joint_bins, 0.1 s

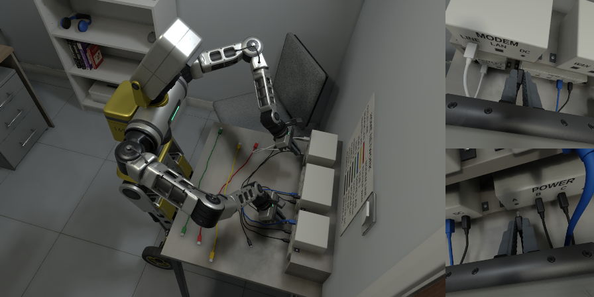R joints 86 21 -125 87 -145 49 -78, 570 -109 46, 64 0 -77, 0 -100 0, 11. L joints 102 35 -126 102 -134 50 -88, 570 164 156, 65 0 -76, 0 -100 0, 11. Torso joints 419. Base. Camera 493 -755 1285, -16 59 -79, 96 28 1

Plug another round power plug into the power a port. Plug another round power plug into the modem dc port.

128 127 128 125 130 126 126 0 128 128 128 128 128 128 128 0 128 128 128 128
